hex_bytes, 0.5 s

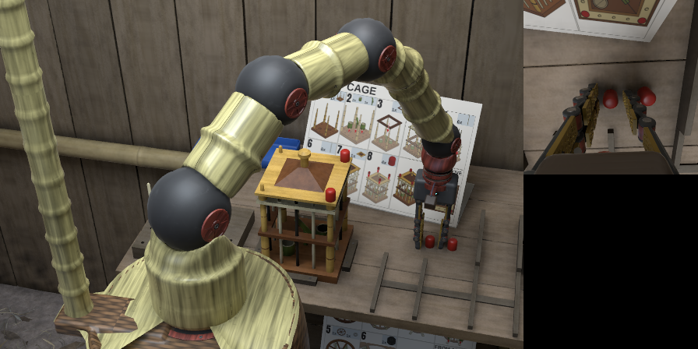R 340 1239 1461, -1 100 0, 96 0 -28, 37. Base. Camera 1261, -3 58 81, 100 4 0

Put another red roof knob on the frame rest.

80B7E87BE800800800B93800800800
